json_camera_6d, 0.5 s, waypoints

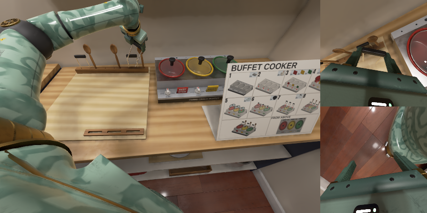R 276 767 533, -13 79 60, -87 -38 32, 110. L -116 -316 590, -4 2 100, 81 59 1, 65. Base. Head 30 50. Camera 1309, 0 -64 -77
{"right": {"position": [0.276, 0.767, 0.533], "rotation": [-0.476, 0.479, -0.738, -0.870, -0.379, 0.316], "gripper": 0.110}, "left": {"position": [-0.116, -0.316, 0.590], "rotation": [0.588, -0.808, 0.041, 0.808, 0.589, 0.015], "gripper": 0.065}, "base": [0.000, 0.000, 0.000], "head": [0.525, 0.873]}

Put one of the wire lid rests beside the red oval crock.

{"right": {"position": [0.276, 0.767, 0.533], "rotation": [-0.476, 0.479, -0.738, -0.870, -0.379, 0.316], "gripper": 0.110}, "left": {"position": [0.009, -0.362, 0.556], "rotation": [0.110, -0.974, -0.198, 0.992, 0.095, 0.081], "gripper": 0.059}, "base": [0.000, 0.000, 0.000], "head": [0.524, 0.873]}
